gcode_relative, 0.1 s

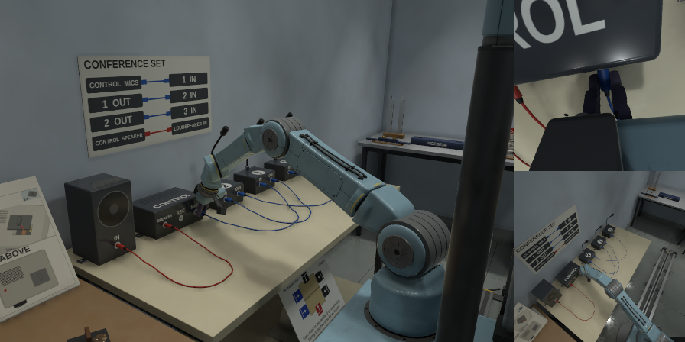R 794 -146 47, 42 0 -91, 0 -100 0, 14. Base. Camera -127 803 568, 56 -78 -27, -81 -58 0

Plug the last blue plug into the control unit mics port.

G91 G1 X2.2 Y0.5 Z0.1 A0.0 B0.0 C0.0 S0.4
